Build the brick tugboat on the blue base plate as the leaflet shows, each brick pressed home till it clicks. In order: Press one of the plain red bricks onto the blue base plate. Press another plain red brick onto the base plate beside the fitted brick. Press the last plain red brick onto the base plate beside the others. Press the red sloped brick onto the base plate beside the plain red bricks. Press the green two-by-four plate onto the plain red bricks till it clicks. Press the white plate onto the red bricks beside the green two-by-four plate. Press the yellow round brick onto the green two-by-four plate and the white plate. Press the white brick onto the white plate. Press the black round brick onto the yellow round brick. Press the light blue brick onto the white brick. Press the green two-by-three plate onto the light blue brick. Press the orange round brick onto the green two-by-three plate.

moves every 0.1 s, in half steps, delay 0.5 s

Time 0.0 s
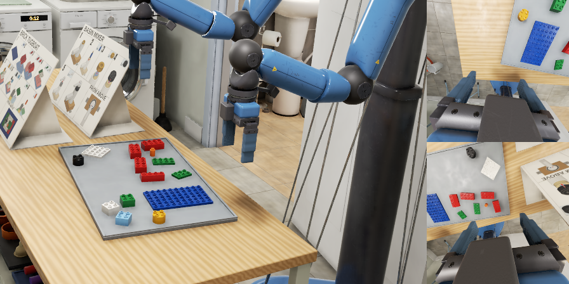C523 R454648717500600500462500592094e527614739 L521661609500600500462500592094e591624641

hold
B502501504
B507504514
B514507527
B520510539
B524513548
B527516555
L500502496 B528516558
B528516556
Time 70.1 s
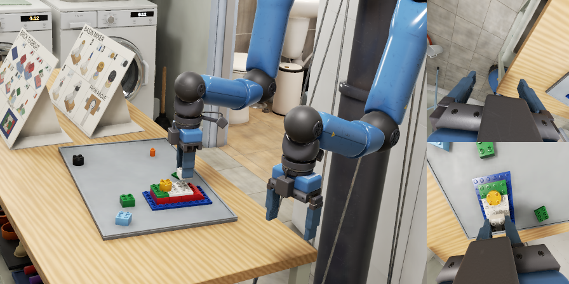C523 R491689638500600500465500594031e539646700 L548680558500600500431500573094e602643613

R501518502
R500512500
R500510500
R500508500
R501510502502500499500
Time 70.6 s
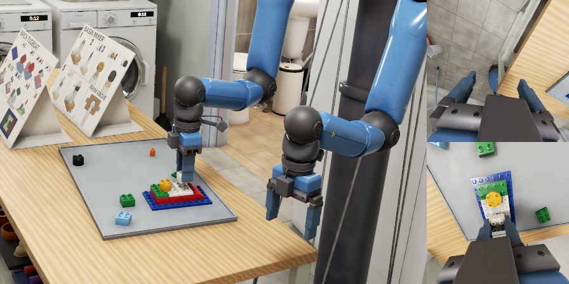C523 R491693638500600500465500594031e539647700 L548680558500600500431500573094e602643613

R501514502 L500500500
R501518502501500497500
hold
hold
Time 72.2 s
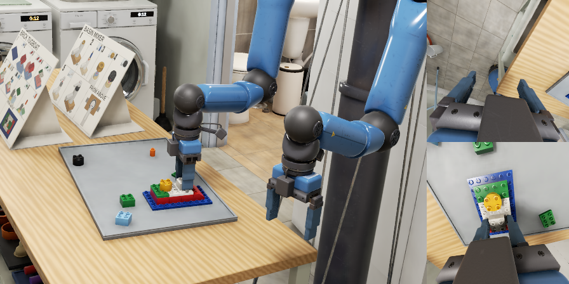C523 R491697638500600500466500594041e540647701 L548680558500600500431500573094e602643613

R436494538500496500500
R421494547500496500500
R410494556500496500500
R405496559500494500500
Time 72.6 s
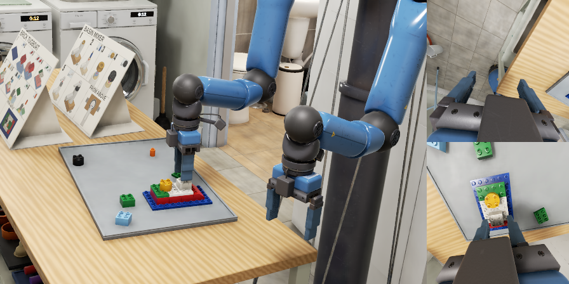C523 R488691640500600500466500594041e538646700 L548680558500600500431500573094e602643613

R403500560501494502500
R400504559501496502500
R400508559501496502500
R400510559501494502500
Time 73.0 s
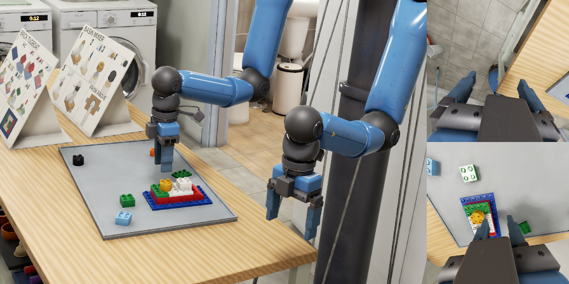C523 R471689650501600500463500593041e532646699 L548680558500600500431500573094e602643613

R402512558501494502500
R402514558501496502500
R405516556501496502500
R417516551500496500500
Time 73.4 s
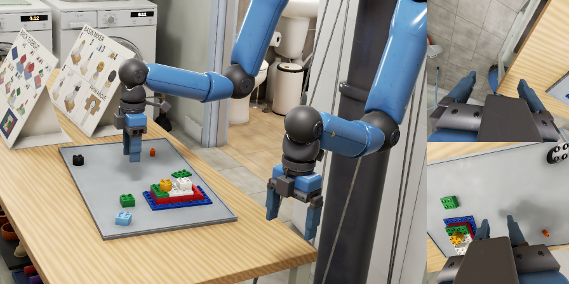C523 R449690663501600500459500591041e520642697 L548680558500600500431500573094e602643613

R429516542500496500500
R450516529
R469516518501498502500
R485512506
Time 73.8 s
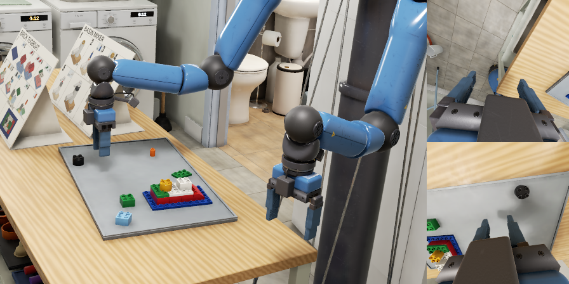C523 R428693676500600500456500590041e504636698 L548680558500600500431500573094e602643613

R497508502
R500504500
R500504500
hold
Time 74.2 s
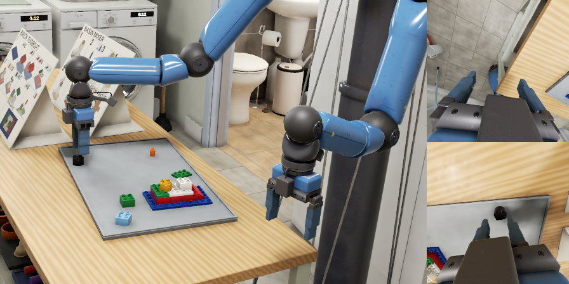C523 R417697683501600500454501589041e495630699 L548680558500600500431500573094e602643613

hold
hold
R500514500
R499528498498498501500
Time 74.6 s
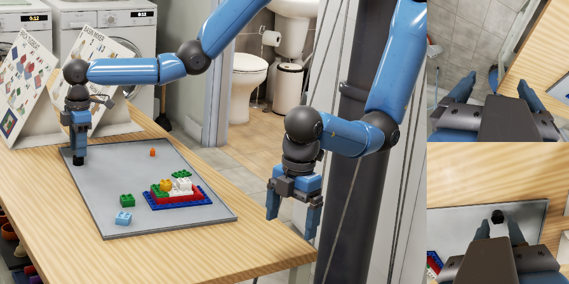C523 R415699683501600500454500589041e493629699 L548680558500600500431500573094e602643613

R499528498
R500520500
hold
hold
R501500502501500502479
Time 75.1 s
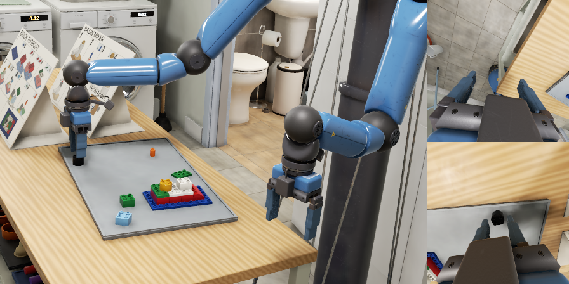C523 R415700683501600500454500589041e492628699 L548680558500600500431500573094e602643613

hold
R502500499
hold
hold
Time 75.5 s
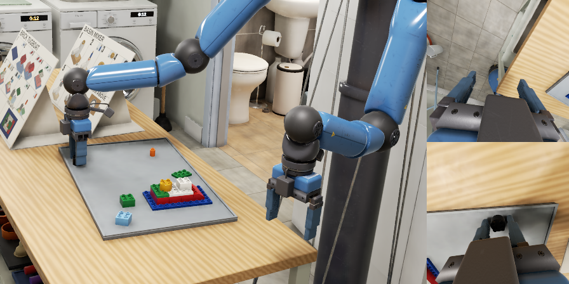C523 R415705683500600500453501588041e491628699 L548680558500600500431500573094e602643613

hold
hold
hold
R500470500
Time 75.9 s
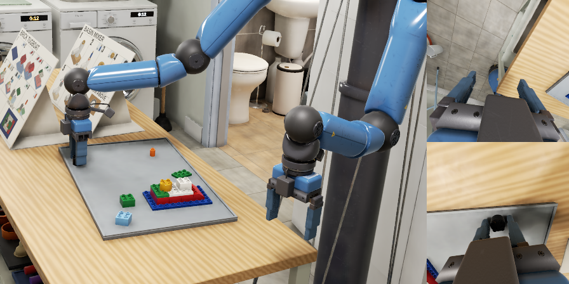C523 R415705683499600500453500588040e492628699 L548680558500600500431500573094e602643613

R502442499
R511448491
R525468483501502497500
R545478466
R563478449500504500500
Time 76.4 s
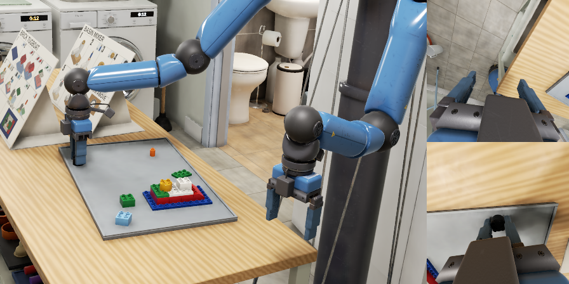C523 R415704683500600500453500588030e493629699 L548680558500600500431500573094e602643613

R580480439500506500500
R592482432500506500500
R598484426499506498500
R600484425499506498500
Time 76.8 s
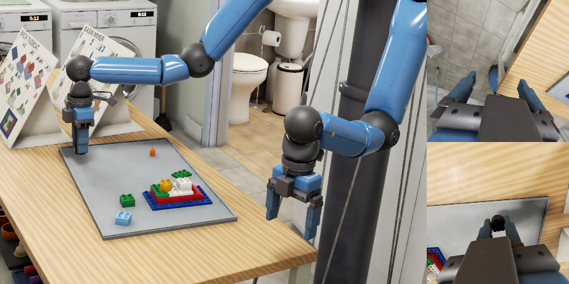C523 R418695681500600500453500588030e496631699 L548680558500600500431500573094e602643613

R599486423499506498500
R597490424499506498500
R596494427499506498500
R595498428500506500500
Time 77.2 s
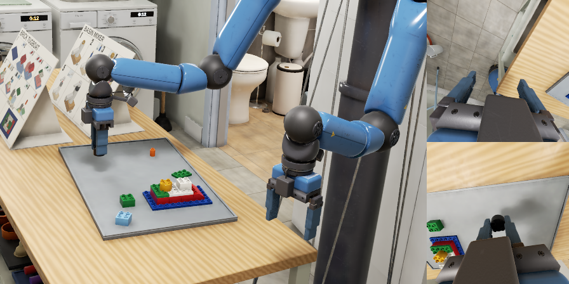C523 R434690668499600500457499590030e510638696 L548680558500600500431500573094e602643613

R584500434500506500500
R571502444499504498500
R551502461
R532504476499502498500
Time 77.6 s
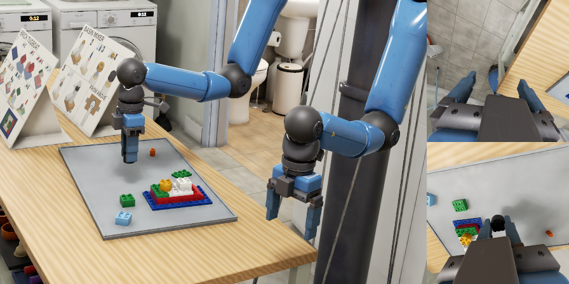C523 R459687650500600500461500592030e525643694 L548680558500600500431500573094e602643613

R514508489
R502510496
R500508500
R500504500
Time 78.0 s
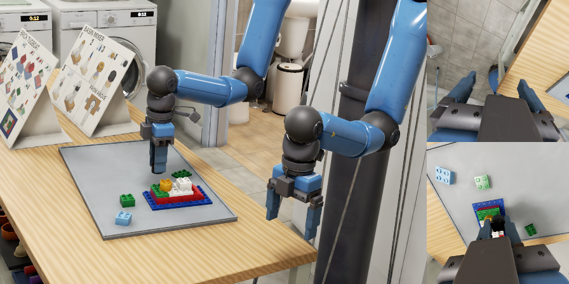C523 R475687637499600501465499594030e530644693 L548680558500600500431500573094e602643613

R500502500
hold
R500500500
hold
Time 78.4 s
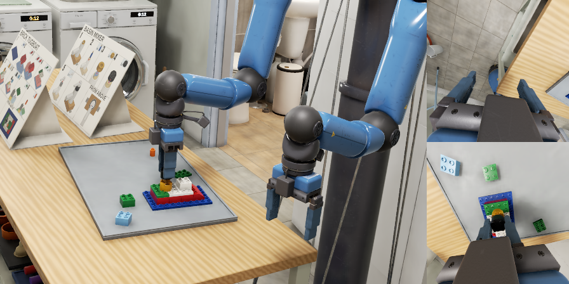C523 R479689634500600500466500594030e531644693 L548680558500600500431500573094e602643613

hold
R501504502
R501508502
R500508500
R500508500
R500508500
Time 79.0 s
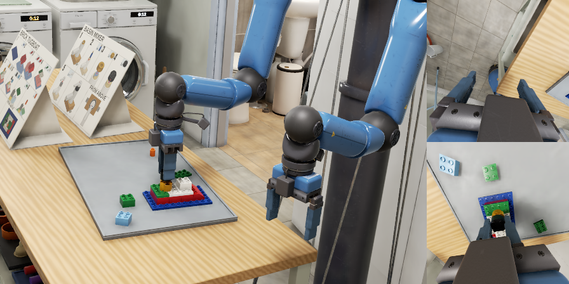C523 R479689634500600500466500594030e531644693 L548680558500600500431500573094e602643613

R501510502
R501514502502500499500
R501518502
R501516502
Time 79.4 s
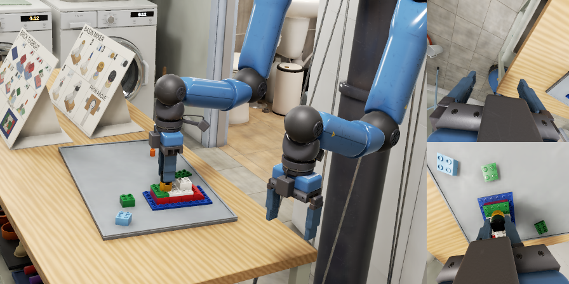C523 R479691634500600500466500594030e532644693 L548680558500600500431500573094e602643613

hold
hold
R501508502
R501502502500500500510
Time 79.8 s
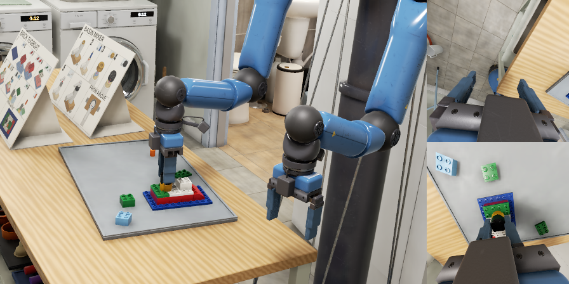C523 R479692634500600500466500594030e532644693 L548680558500600500431500573094e602643613

R501500502
hold
hold
hold
hold
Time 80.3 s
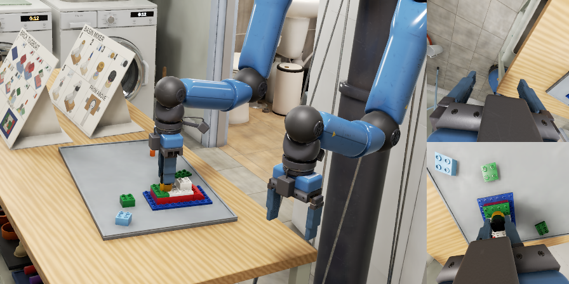C523 R479692634500600500466500594030e532645693 L548680558500600500431500573094e602643613

hold
hold
R500496500
R500478500
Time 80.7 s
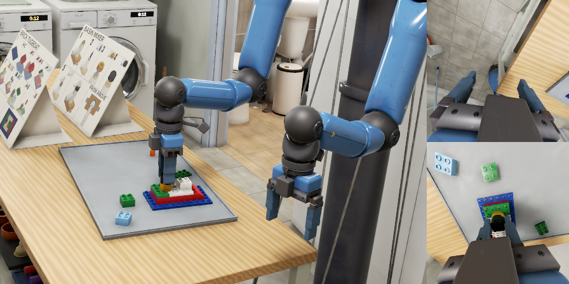C523 R479692634500600500466500594030e532645693 L548680558500600500431500573094e602643613

R498460497500502500500
R487464482500510500500
R473478462500518500500
R450488432500532500500
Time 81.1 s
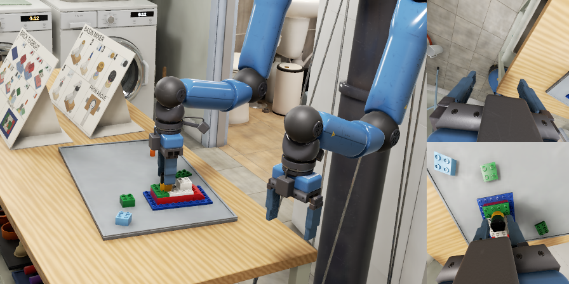C523 R479692634500600500466500594040e532645693 L548680558500600500431500573094e602643613

R432492408500544500500
R425498400500548500500
R428510405498546501500
R447540429498534501500
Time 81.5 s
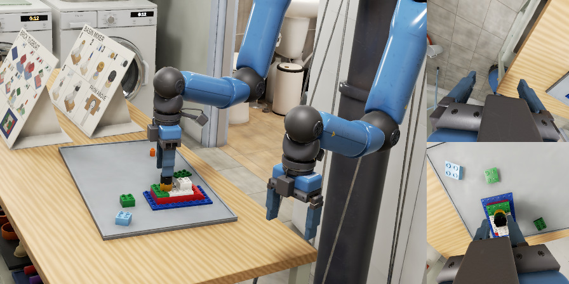C523 R477685632500600500471500596040e530644691 L548680558500600500431500573094e602643613

R466570455498522501500
R480570474498514501500
R492540491
R499516498
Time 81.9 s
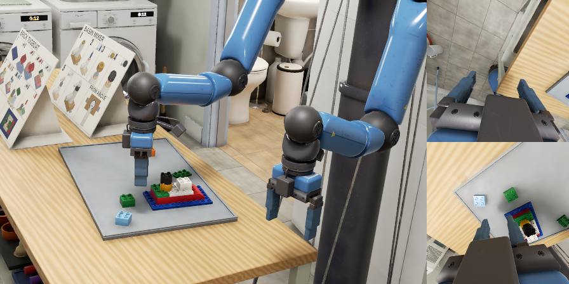C523 R463685612500600501503499600040e516634675 L548680558500600500431500573094e602643613

R500506500
R501502502
hold
hold
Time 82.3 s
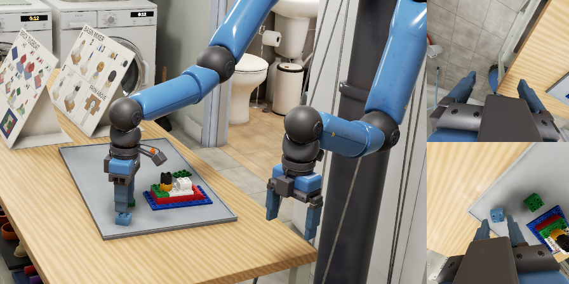C523 R456697603501600501518499598040e507623663 L548680558500600500431500573094e602643613

hold
R500516500
R501530502
R501528502
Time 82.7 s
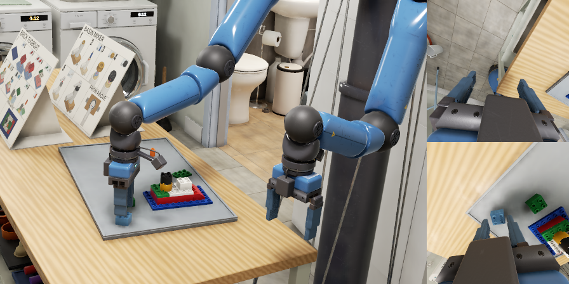C523 R456699603500600500518500598040e506622662 L548680558500600500431500573094e602643613

R500520500
hold
hold
hold
R501500502500500500480
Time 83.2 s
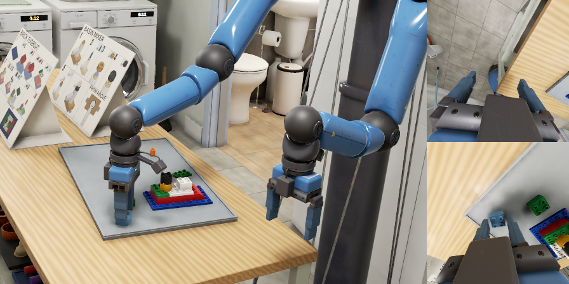C523 R456702603500600500518500598040e506621662 L548680558500600500431500573094e602643613

hold
R500500500
hold
hold
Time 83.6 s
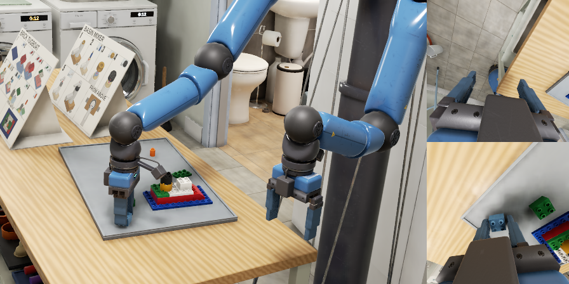C523 R456705603500600500518500598040e505620661 L548680558500600500431500573094e602643613

hold
hold
hold
R500470500
R501442502
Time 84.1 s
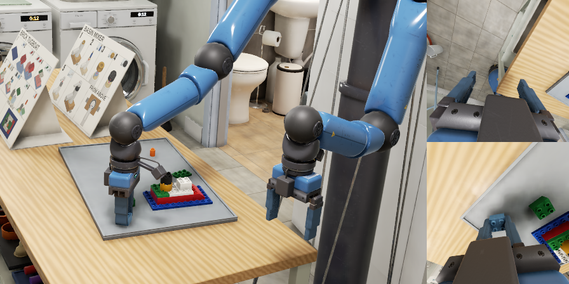C523 R456705603500600500518500598031e505620661 L548680558500600500431500573094e602643613

R510432508500496500500
R521432520502492499500
R537432539502484499500
R553438555500476500500
R568460569502470499500
R578482577502466499500
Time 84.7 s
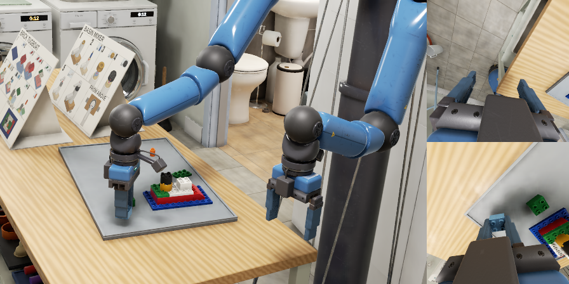C523 R456697603500600500518500598031e508625664 L548680558500600500431500573094e602643613

R581494582502466499500
R580500581502466499500
R570502572502468499500
R560504562502474499500
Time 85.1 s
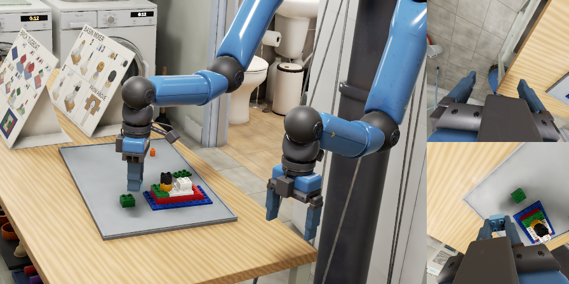C523 R464684610499600499506501600031e515633672 L548680558500600500431500573094e602643613

R544506544502480499500
R527508526502488499500
R513510513
R505510504
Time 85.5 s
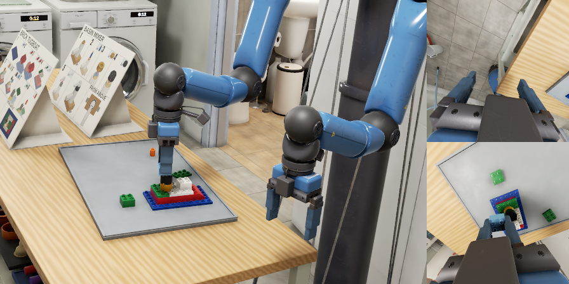C523 R480682628499600500481500598031e529643688 L548680558500600500431500573094e602643613

R500508500
R500506500
R500504500
hold
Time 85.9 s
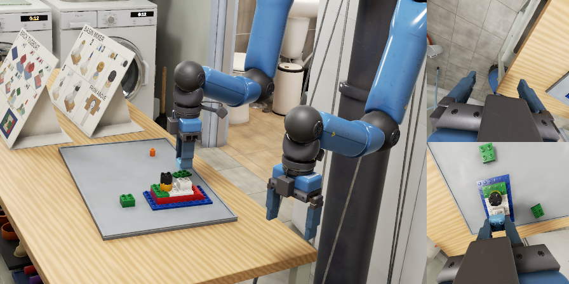C523 R490683638500600500466500594031e537646698 L548680558500600500431500573094e602643613

hold
hold
R500516500
R501530502
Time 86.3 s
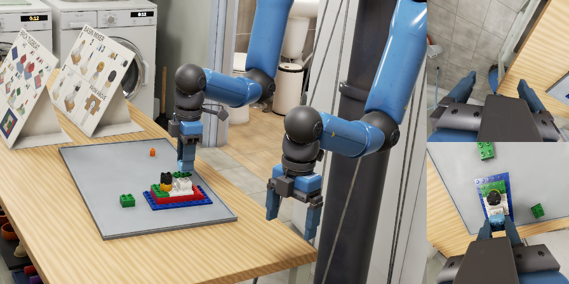C523 R491685638500600501466499594031e538646699 L548680558500600500431500573094e602643613

R501528502
R501518502
R500512500
R500510500
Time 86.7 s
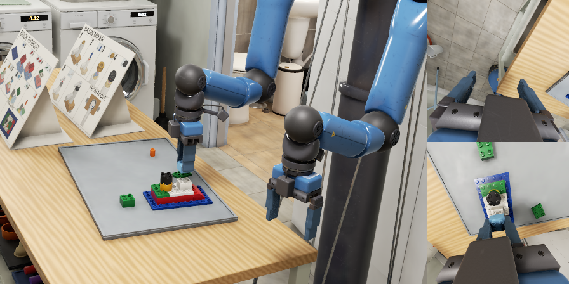C523 R491686638500600501466499594031e538646699 L548680558500600500431500573094e602643613

R500508500
R501510502
R501514502501500497500
R501516502
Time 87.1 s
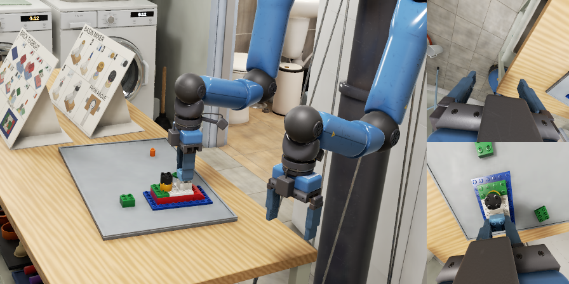C523 R491691638500600501466499594031e539647700 L548680558500600500431500573094e602643613

hold
hold
R501506502500500500500
R501502502500500500510
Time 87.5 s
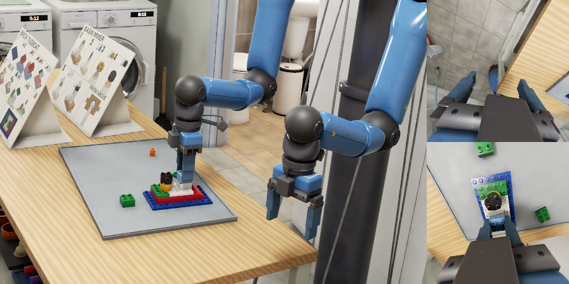C523 R491692638500600500466500594031e539646700 L548680558500600500431500573094e602643613

R501500502500500500500
hold
hold
hold
hold
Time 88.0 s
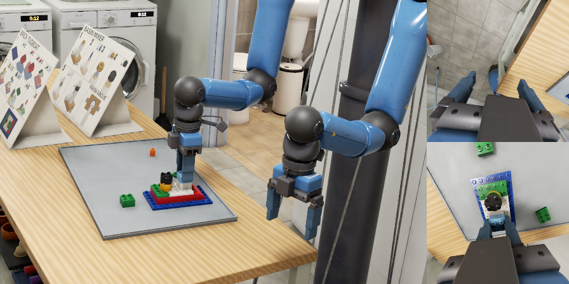C523 R491692638500600500466500594031e539647700 L548680558500600500431500573094e602643613

R499496498
R499478498
R499458503
R500464519500494500500
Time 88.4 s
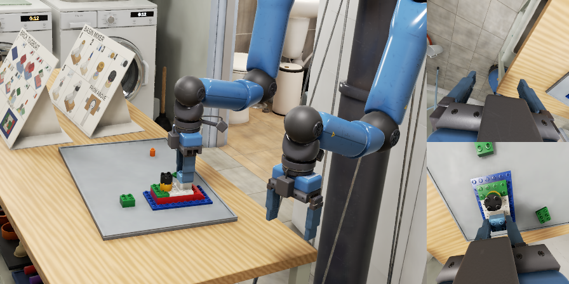C523 R491692639500600500466500594041e539647701 L548680558500600500431500573094e602643613

R497478541500486500500
R493488571500476500500
R490492594500468500500
R488500605500466500500
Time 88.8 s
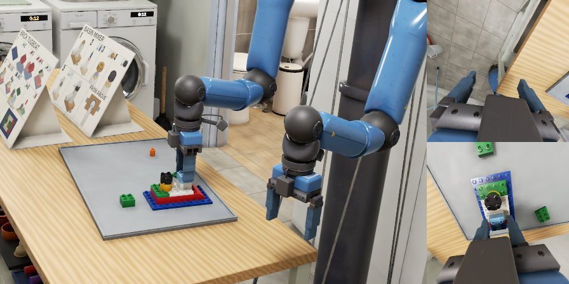C523 R491690638500600500466500594041e539647700 L548680558500600500431500573094e602643613

R488514602500468500500
R491554580503474501500
R495586551503482501500
R499566526
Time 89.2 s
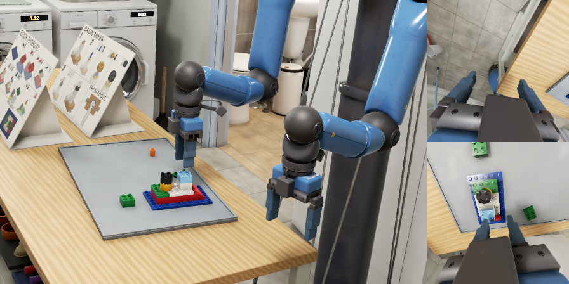C523 R490684647500600500456500590041e542647705 L548680558500600500431500573094e602643613

R498528508
R498508501501498502500
R500504500
R502502499500500500500
